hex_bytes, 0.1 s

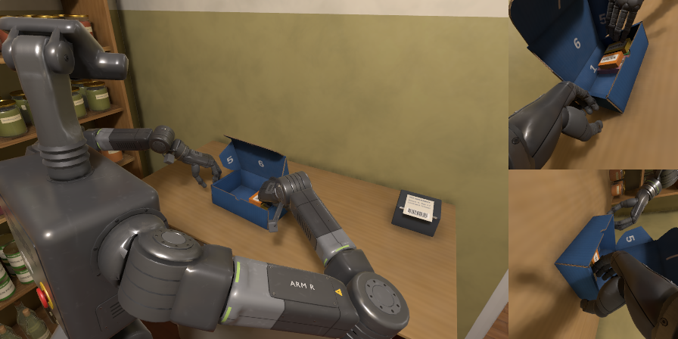R 80 537 733, 39 76 52, -82 2 58, 55, tips 15 12 124, 21 82 125, 3 82 125, -12 81 122, -28 83 110. L -156 547 873, 18 98 4, -96 18 -20, 20, tips 15 -29 124, 21 -64 126, 4 -65 125, -13 -66 122, -28 -68 109. Base. Camera 1469, 0 49 87, 100 -1 0

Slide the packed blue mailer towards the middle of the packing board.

7FD7FE80680080080067E800800800800800800800800800800800800800800800800800800800800800CAC800800800800800800800800800800800800800800800800800800
